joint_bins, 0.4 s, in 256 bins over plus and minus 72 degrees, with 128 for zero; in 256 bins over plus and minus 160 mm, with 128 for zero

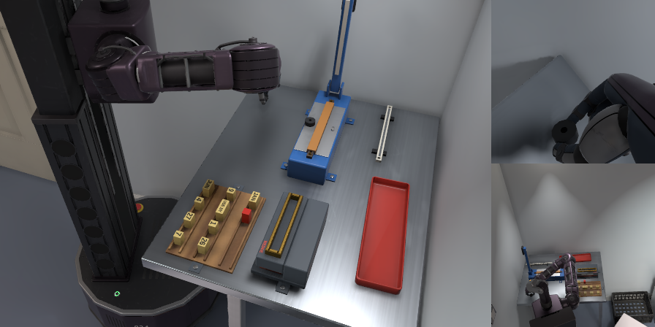R joints 105 20 -119 121 59 -34 42, 397 80 24, 11 -3 -99, 26 97 0, 11, tips 12 22 104, 13 55 105, 6 36 54, -8 34 49, -18 33 44. Torso joints 563. Base. Camera 350 -996 778, 0 73 -68, 100 1 0

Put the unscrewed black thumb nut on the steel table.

106 138 148 100 219 119 51 0 128 128 128 128 128 128 128 129 128 128 129 128 128 129 128 125 128 128 128
